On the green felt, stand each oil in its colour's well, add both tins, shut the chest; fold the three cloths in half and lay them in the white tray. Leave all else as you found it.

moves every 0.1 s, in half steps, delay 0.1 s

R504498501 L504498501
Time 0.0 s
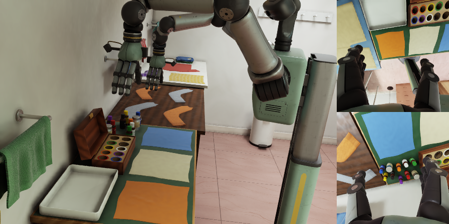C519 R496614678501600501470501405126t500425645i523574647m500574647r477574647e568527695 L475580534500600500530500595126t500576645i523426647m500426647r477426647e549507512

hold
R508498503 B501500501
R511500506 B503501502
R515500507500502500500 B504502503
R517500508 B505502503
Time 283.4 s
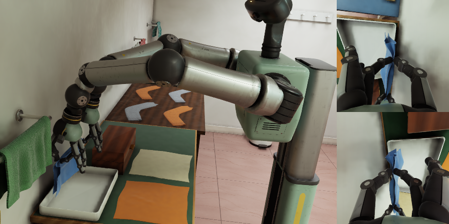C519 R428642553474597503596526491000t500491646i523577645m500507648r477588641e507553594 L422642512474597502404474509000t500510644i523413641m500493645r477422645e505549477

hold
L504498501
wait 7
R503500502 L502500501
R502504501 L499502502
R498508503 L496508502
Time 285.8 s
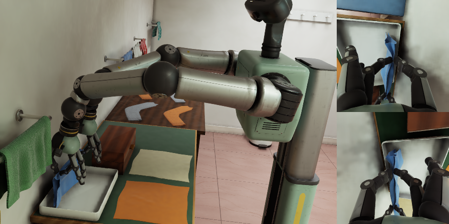C519 R428654553479598502597521490000t500491646i523577645m500507648r477588641e506563590 L422654512479598502403479509000t500510644i523413641m500493645r477422645e503559480

R524512501499500494500 L526512500499500494500
R526512500501500493500 L524512498499500494500
R524512501499500494500 L522514497501500493500
R523514500499500494500 L521516499501500493500
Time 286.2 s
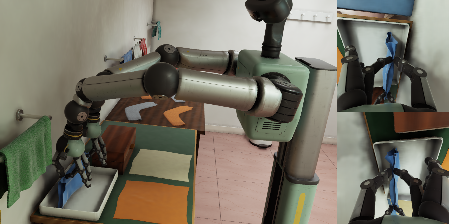C519 R433657553484599502598516490000t500491646i523577645m500508648r477588641e506563591 L427657512483599501402483509000t500510644i523413641m500493645r477422645e503559479

R522516502499500494500 L523514500499500494500
R523516500499500494500 L523514500498500496500
R523514500499500494500 L521514499498500496500
R523516500 L523516500499500494500
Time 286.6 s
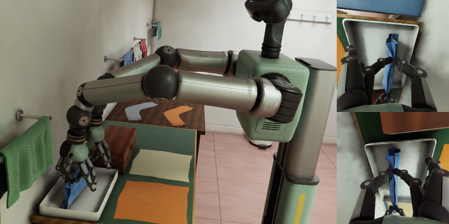C519 R437661552488599501599512490000t500491646i523577645m500508648r477588641e506565592 L431661511488599501401488509000t500510644i523413641m500493645r477422645e503561478

R523516500498500496500 L521516499499500494500
R522514502499500494500 L521516499499500494500
R522514502499500494500 L521514499
R523516500499500494500 L521514499500500497500
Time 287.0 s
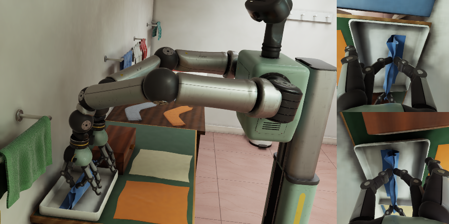C519 R442665552492600501599508490000t500491646i523577645m500508648r477588641e505566593 L435665511492600501401492509000t500510644i523413641m500493645r477422645e503563477

R523516500 L521514499499500494500
R523516500500500497500 L522516502499500494500
R522516502499500494500 L522516502499500494500
R522514502499500494500 L521516499499500494500
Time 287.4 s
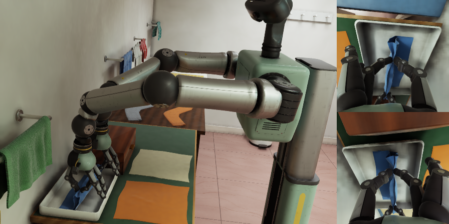C519 R446669551495600500599505490000t500491646i523577645m500508648r477588641e505568595 L440668510495600500401495509000t500510644i523413641m500493645r477422645e503564476

R520514500499500494500 L521514499
R520514500 L518512499500500497500
R517512501500500497500 L516510499500500497500
R513508503500500497500 L513508500500500497500
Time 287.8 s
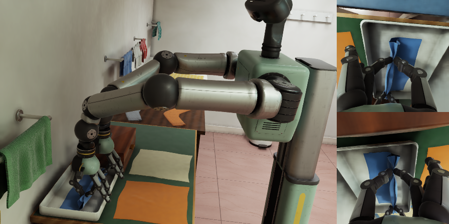C519 R450672551499600500600501490000t500491646i523577645m500508648r477588641e505570595 L444672510498600500400498509000t500510644i523413641m500493645r477422645e503566475

R509502502 L509504502500500497500
hold
R503498502 L504498501
R503498502
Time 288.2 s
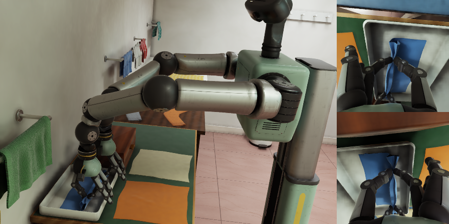C519 R451674551500600500600500490000t500491646i523577645m500508648r477588641e505571595 L445673510500600500400500509000t500510644i523413641m500493645r477422645e503567475

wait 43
R506498502 L504500501
R507500501 L507500501
R509502502 L510500500
R513502500 L512502501
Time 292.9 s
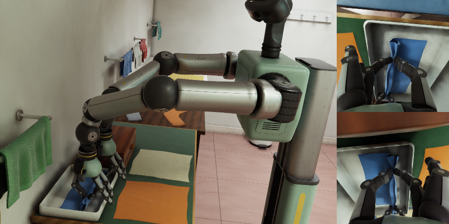C519 R452674551500600500600500490000t500491646i523577645m500508648r477588641e505571596 L446674510500600500400500509000t500510644i523413641m500493645r477422645e503567474

R514502501 L513502500
R514502501 L513502500
R512502501 L510502500
L507502501
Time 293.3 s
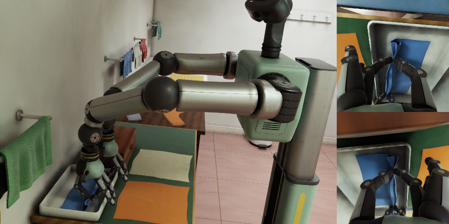C519 R454675551500600500600500490000t500491646i523577645m500508648r477588641e504571598 L448675510500600500400500509000t500510644i523413641m500493645r477422645e503567472

R503500502
L504498501
hold
hold
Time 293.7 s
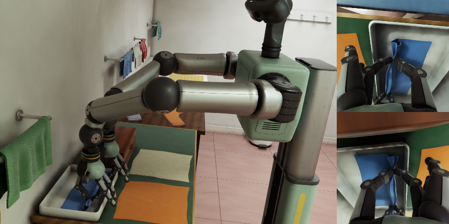C519 R455675551500600500600500490000t500491646i523577645m500508648r477588641e504571598 L448675509500600500400500509000t500510644i523413641m500493645r477422645e504567472

Rt500516492i500501500
Rt500510494i500507497m500483490r500504497 Lt500496498i500496497m500507497r500494497
Rt500498498i500516491m500499497r500507495 Lt500504500i500492494m500497500r500483490
Rt500490499i500519489m500510499r500513490 Lt500510501i500486489m500489501r500483490
Rt500488500i500516490m500512500r500513490 Lt500511501m500488501r500487491
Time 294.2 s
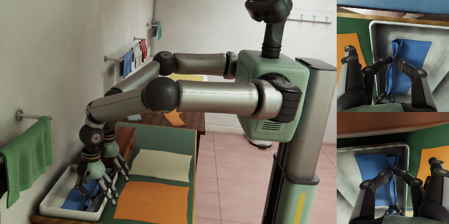C519 R455675551500600500600500490001t500490644i523587640m500508646r477590639e504571598 L448675509500600500400500509002t500511644i523411640m500492645r477412640e504567472

Ri500511491m500512501 Li500489491r500488491
Rt500495500m500506500r500507494 Lt500504501
Rt500498500i500504496m500502500r500503497 Lt500501500i500494495
Ri500504496 Li500494495
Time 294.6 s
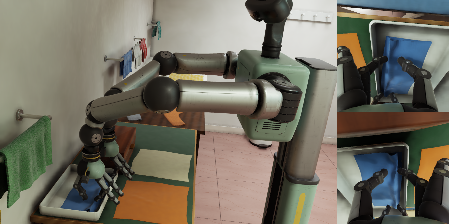C519 R454675551500600500600500490022t500479645i523598633m500519646r477602630e504571598 L448675509500600500400500509022t500521645i523403634m500481646r477398630e504567472

Ri500504496 Li500496496
Li500497497
hold
Li500499499
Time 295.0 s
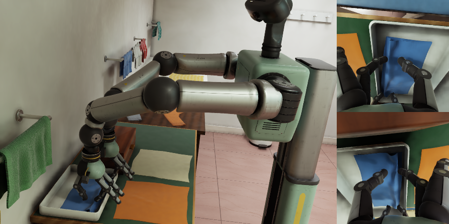C519 R454675551500600500600500490022t500479645i523598633m500519646r477602629e504571598 L448675509500600500400500509022t500520645i523398630m500481646r477398629e504567472

R506496502i500504496 L504494501
R507492501 L507492501
R509490502 L507490501
R509488502 L507488501
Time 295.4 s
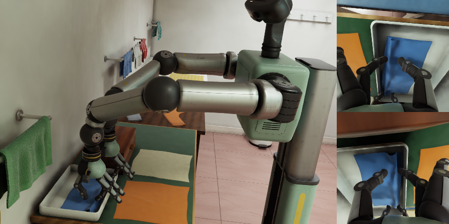C519 R455674551500600500600500490022t500479645i523598633m500519646r477602629e504570598 L449674509500600500400500509022t500520645i523398629m500481646r477398629e504566472

R509488502i500504496 L507488501
R510486500 L510486500
R510484500 L510482500
R512480501 L512478501
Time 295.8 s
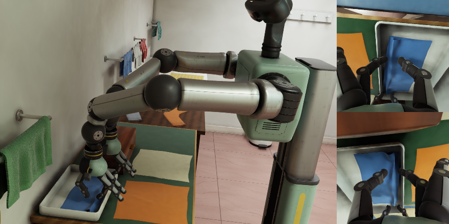C519 R457672551500600500600500490022t500479645i523598633m500519646r477602629e504568600 L450671509500600500400500509022t500520645i523398629m500481646r477398629e504564469

R514472501i500504496 L514474501
R517466501 L518468499
R521462499 L520460500
R521458499 L521458499
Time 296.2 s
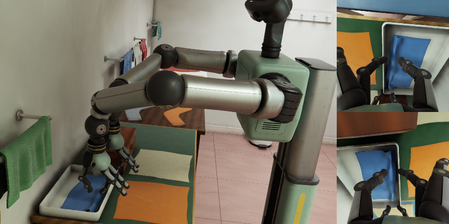C519 R459666550500600500600500490022t500479645i523597634m500519646r477602629e504565602 L453666509500600500400500509022t500520645i523398629m500481646r477398629e506561467

R520460500i500504496 L520460497
R519466502 L519466502
R514472501 L514472501
R512476501 L513478500
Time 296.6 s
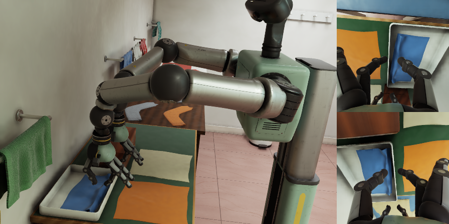C519 R463657550500600500600500490022t500479645i523597634m500519646r477602629e505559606 L457657509500600500400500509022t500520645i523398629m500481646r477398629e508556462

R509484502i500504497 L509484502
R507490501 L506488502
L504494501
Ri500504496
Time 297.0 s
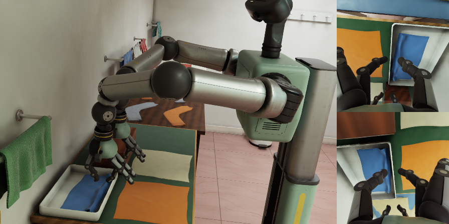C519 R464655550500600500600500490022t500479645i523600632m500519646r477602629e505557607 L458655509500600500400500509022t500520645i523398629m500481646r477398629e509554461

hold
Ri500504497
Rt500498500i500502498m500502500 Lt500503500m500498500
R507500501t500495500i500504496m500505500 L507498501t500505500m500496500
R514500501i500502498 L513500500t500505500
R523500500 L524502498
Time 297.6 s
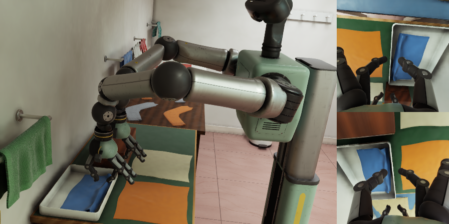C519 R465655550500600500600500490025t500478645i523601630m500521647r477602629e505557607 L459655508500600500400500509025t500522645i523398629m500479646r477398629e509554461

R533502500 L534502498
R543506500 L544504496e509494482
R553508500 L553506493m500499500e511498476
R561508499 L563508493e513506470
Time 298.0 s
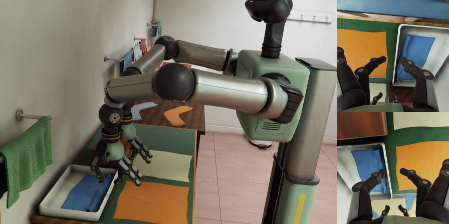C519 R471656549500600500600500490032t500474645i523603629m500524647r477602629e505557610 L465656508500600500400500509031t500525645i523398629m500477646r477398629e511554457

R565508497e501492511 L569510493e516508467
R568510497e502490507 L569510493e515506471
R572512498e501498506 L572512492
R571516497e498512506 L572516492
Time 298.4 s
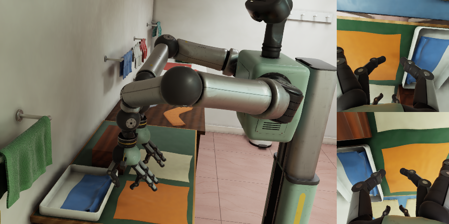C519 R487659549500600500600500490032t500474645i523603629m500524647r477602629e505556614 L481659506500600500400500509032t500525645i523398629m500476646r477398629e515555447

R565520497e497518500 L569520493
R557524498 L559524495
R548524497 L551524496
R540520498 L542522497
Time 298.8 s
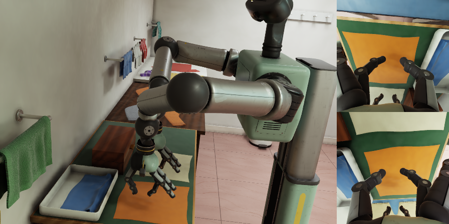C519 R499663548500600500600500490032t500474645i523603629m500524647r477602629e505559614 L494663504500600500400500509032t500525645i523398629m500476646r477398629e518557443

R531516499 L534518498
R523510500 L523510500
R514506501 L514506501
R507502501
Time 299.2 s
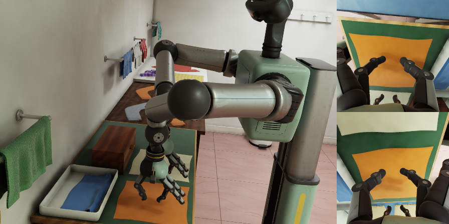C519 R506667547500600500600500490032t500474645i523603629m500524647r477602629e504562613 L501667503500600500400500509032t500525645i523398629m500476646r477398629e518560441

hold
hold
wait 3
R500500503
hold
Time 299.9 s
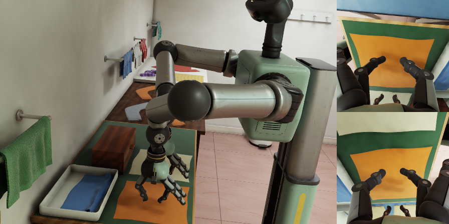C519 R506668547500600500600500490032t500474645i523603629m500524647r477602629e504563613 L501667503500600500400500509032t500525645i523398629m500476646r477398629e518560441

hold
hold
R502502501 L503502502
R502506501 L503506502
R502512501 L500512503
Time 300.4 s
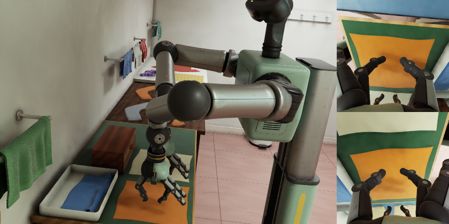C519 R506668547500600500600500490032t500474645i523603629m500524647r477602629e504563613 L502668503500600500400500509032t500525645i523398629m500476646r477398629e518560441

R500520503 L500520503
R498528503 L502528504
R498532503 L502530504
R499528502 L502528504
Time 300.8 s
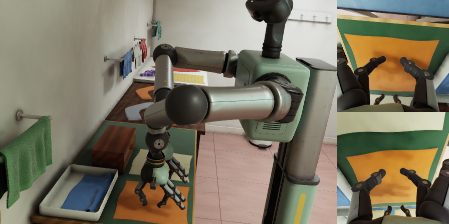C519 R506675547500600500600500490032t500474645i523603629m500524647r477602629e504567612 L501674504500600500400500509032t500525645i523398629m500476646r477398629e517564443

R499522502 L502522504
R502516501 L502516504
R503512502 L503510502
R502508501 L502508501
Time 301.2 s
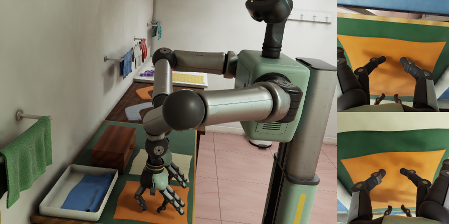C519 R505679547500600500600500491032t500474645i523603629m500524647r477602629e504570611 L501678504500600500400500510032t500525645i523398629m500476646r477398629e516567443

R502506501 L502506501
R502506501 L502506501
R502508501 L502506501
R502506501 L503506502
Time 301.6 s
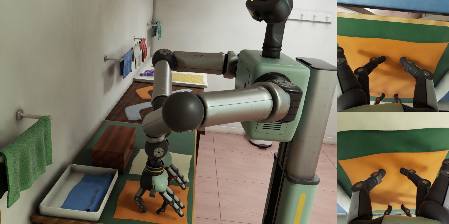C519 R505681547500600500600500490032t500474645i523603629m500524647r477602629e504572611 L501680504500600500400500509032t500525645i523398629m500476646r477398629e516568444

R503504502 L503504502
R503502502 L502502501
hold
hold
hold
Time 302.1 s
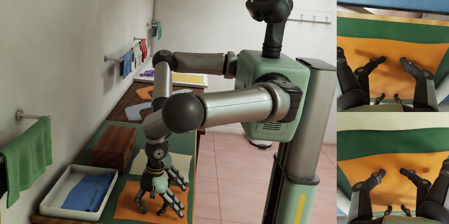C519 R505681547500600500600500490032t500474645i523603629m500523646r477602629e504572611 L501681504500600500400500509032t500525645i523398629m500476646r477398629e516569444

Rt500502500m500499500 Lt500499500m500501500
R500502503t500505500m500496500 L502502501t500496500m500504500
hold
Rt500505500 Lt500496500
Rt500505500m500496500 Lt500495500m500504500
Rt500505500m500496500 Lm500504500
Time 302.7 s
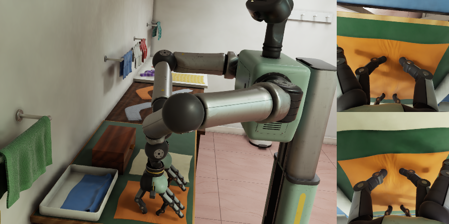C519 R505681547500600500600500491025t500479645i523603629m500522646r477602629e504572611 L501681504500600500400500509027t500523645i523398629m500478646r477398629e516569444

Rt500505500m500496500 Lt500495500m500504500
Rt500505500m500496500 Lt500495500m500505500
R503502502t500505500m500496500 Lt500499500m500505500
Rt500505500m500496500 Lm500505500
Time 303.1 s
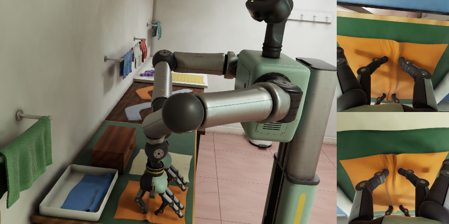C519 R505681547500600500600500490018t500483645i523603629m500519646r477602629e504572611 L501681505499600500400499509020t500521645i523398629m500483647r477398629e516569444

Rt500506500m500495500 L504502501m500505500
R503500502t500506500 L504500501m500505500
Rt500506499m500495500 Lm500505500
Rt500506499m500495500 Lm500505500
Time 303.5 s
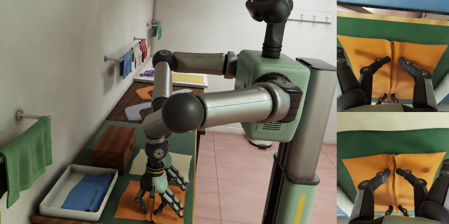C519 R505681547500600500600500490009t500487645i523603629m500514646r477602629e504572611 L501681505500600500400500509016t500521645i523398629m500488647r477398629e516569444

Rt500506499m500495500 Lm500505500
Rt500505500m500495500 Lm500505500
Rt500505500m500495500 Lm500506500
Rt500505500m500495500 Lm500506500
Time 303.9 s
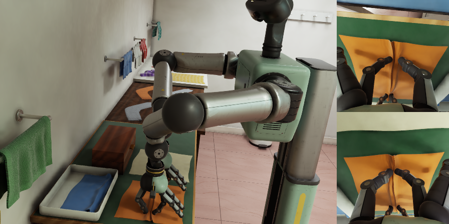C519 R505681547500600500600500491001t500492645i523603629m500511647r477602629e504572611 L501681505500600500400500509011t500521645i523398629m500492647r477398629e516569444

Rt500506499m500498499 Lm500506500
Rt500504498i500499501m500494497 Lt500499500m500501500
Rt500509496i500495504m500486494r500496503 Lt500493498i500502502m500507496r500501501
Rt500513493i500494505m500478490r500494505 Lt500488496i500506505m500514492r500504504
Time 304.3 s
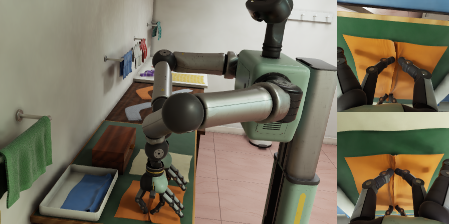C519 R505681547500600500600500490001t500493646i523603629m500511647r477602629e504572611 L501681505500600500400500509005t500521645i523398629m500498647r477398629e516569444

Rt500514493i500494505m500477490r500494505 L503500500t500485495m500517490r500508506
R502502501i500494505r500494505 Lt500488496i500506505r500508506
Ri500494505r500494505 Li500506505r500506505
Ri500493505m500478489r500493505 Li500507505r500507504
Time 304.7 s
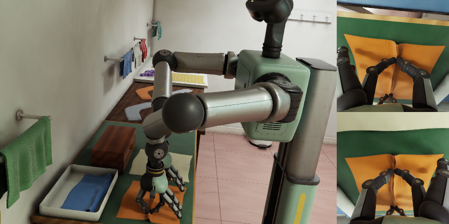C519 R505681547500600500600500490000t500494645i523595635m500510647r477595635e504572611 L501681504500600500400500509000t500517644i523404635m500501645r477405636e516569444

Ri500493504r500493504 Li500507505r500507504
Ri500493504r500493504 Li500507504r500507504
Ri500493504r500493504 Li500507504r500507504
Ri500493504r500493504 Lr500507504
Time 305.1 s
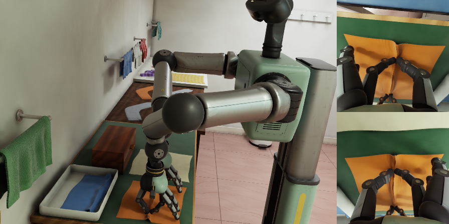C519 R505681547500600500600500491000t500494645i523586641m500510647r477586641e504572611 L501681504500600500400500509000t500517644i523413641m500501645r477414641e516569444

Ri500493504r500493504 Li500506503r500507504
R502500501 Lr500506503
R502498501i500497501r500497501 L502498501i500505502
R502496501 L502494501i500504502
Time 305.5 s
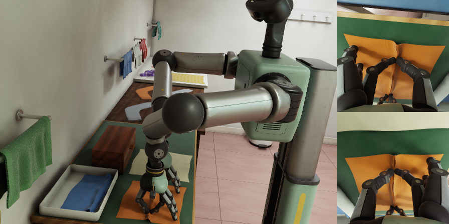C519 R505681547500600500600500491000t500494645i523579645m500510647r477579645e504572611 L501681504500600500400500509000t500516644i523419644m500501645r477421645e516569444

R502494501i500499500r500499500 L502494501
R502494501i500499500r500499500 L502494501
Lm500515492
Lt500490496m500515492
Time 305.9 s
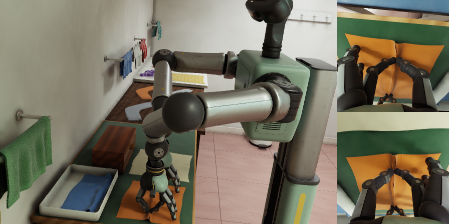C519 R505680547500600500600500490000t500494645i523578645m500510647r477578645e504571611 L501680504500600500400500509000t500515644i523422645m500502644r477422645e516568444

R502498501
hold
Rm500479490r500501500 Lm500514492
Rt500505496i500508497m500487494r500508497 Lt500495498i500493496m500504497r500493496
Rt500492499i500514492m500502498r500517491 Lt500503500i500483490m500487501r500484491
Rt500483500i500518489m500511500r500522485 Lt500508501i500483490m500477502r500482489
Rt500482500i500516489m500514500 Li500487491m500477503r500484489
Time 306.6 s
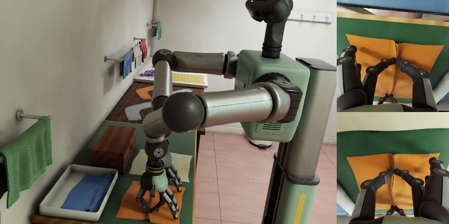C519 R505680547500600500600500490005t500488644i523590639m500512646r477592637e504571611 L501680504500600500400500509006t500517644i523409638m500493645r477409638e516568444

Rt500487501i500511492m500511501r500510492 Li500489491r500488491
Rt500494500i500507494
Rm500501500
hold
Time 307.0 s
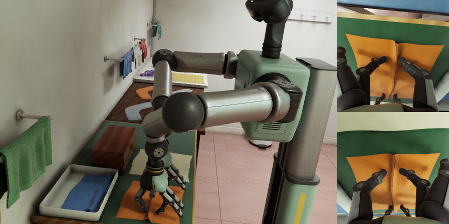C519 R505680547500600500600500490028t500476645i523601631m500522647r477603629e504571611 L501680504500600500400500509026t500523645i523399630m500479647r477397629e516568444

L499498502
R504498501
L496498502
R504498501 L496498502e494492511
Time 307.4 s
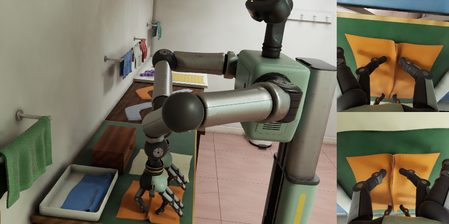C519 R506680547500600500600500490028t500476645i523602629m500522647r477602629e504571611 L501680504500600500400500509027t500523645i523398629m500478647r477397629e516568444

R506500502 L496498502e494492511
L496498502e498498503
Le500506500
Re498498499
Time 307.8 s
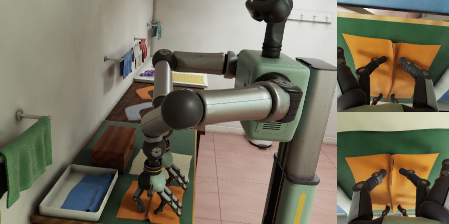C519 R506680547500600500600500490028t500476645i523602629m500522647r477602629e504571611 L499680505500600500400500509027t500523645i523398629m500478647r477397629e515567445

R502500501 L502500501
R502502501 L502502501
R503504502 L502504501
R503504502 L502504501
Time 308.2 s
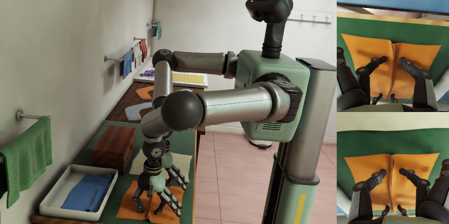C519 R506681547500600500600500490028t500476645i523602629m500522647r477602629e504571611 L499680504500600500400500509027t500523645i523398629m500478647r477397629e515568445

R503504502 L502504501
R502502501
hold
Lt500501500
hold
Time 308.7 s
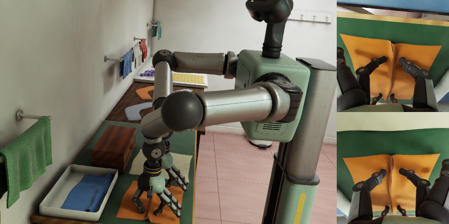C519 R506681547500600500600500491028t500476645i523602629m500522646r477602629e504572610 L499681504500600500400500509027t500523645i523398629m500478647r477397629e515568445

hold
Rt500502500m500498500 Lt500498500m500502500
Rt500505500m500496500 Lt500495500m500505500
R502502501
Rt500505500m500495500 Lt500495500m500505500
Rt500505500 Lt500495500m500505500
Rt500505500m500495500 Lt500495500m500505500
